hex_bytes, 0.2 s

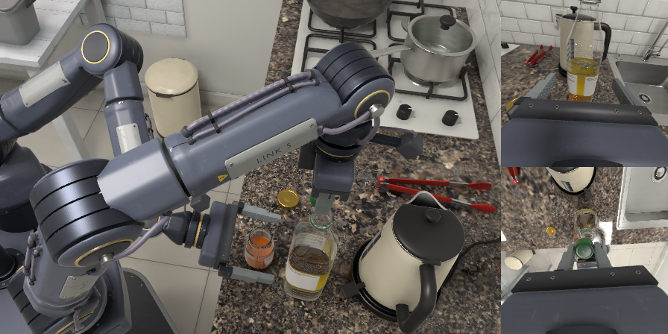R 117 553 361, 0 100 0, -15 0 -99, 36. L 48 728 362, 97 21 -13, -14 0 -99, 110. Camera 869, 1 80 60, 100 -2 0

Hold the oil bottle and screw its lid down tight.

80F83B81D8127FB79CFFF800800800800800800000
